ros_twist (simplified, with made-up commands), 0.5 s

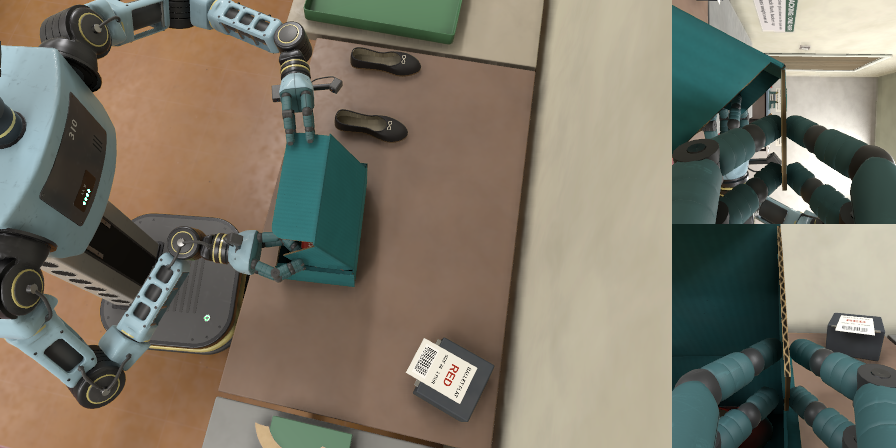R 499 -95 142, 100 -6 -4, -6 -100 0, 3, tips 19 -8 131, 19 11 131, -19 9 131, -19 -12 131. L 491 113 242, 18 -98 0, 0 0 100, 0, tips 19 7 130, 19 -7 131, -19 -6 131, -19 7 131. Base. Camera 643 -378 1158, -7 33 -94, 100 9 -4

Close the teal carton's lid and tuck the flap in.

right_twist: {linear: {x: 0.002, y: 0.000, z: 0.001}, angular: {x: 0.00, y: 0.00, z: 0.00}}
right_gripper: {position: 0.000}
right_thumb: {thumb_x: -0.001, thumb_y: 0.019, thumb_z: -0.011}
right_index: {index_x: 0.000, index_y: -0.035, index_z: -0.016}
right_middle: {middle_x: 0.000, middle_y: -0.029, middle_z: -0.017}
right_ring: {ring_x: 0.000, ring_y: 0.036, ring_z: -0.016}
left_twist: {linear: {x: 0.000, y: 0.000, z: 0.000}, angular: {x: 0.00, y: 0.00, z: 0.00}}
left_gripper: {position: 0.000}
left_thumb: {thumb_x: 0.000, thumb_y: 0.000, thumb_z: 0.000}
left_index: {index_x: 0.000, index_y: 0.000, index_z: 0.000}
left_middle: {middle_x: 0.000, middle_y: 0.000, middle_z: 0.000}
left_ring: {ring_x: 0.000, ring_y: 0.000, ring_z: 0.000}
cmd_vel: {linear: {x: 0.000, y: 0.000}, angular: {z: 0.000}}
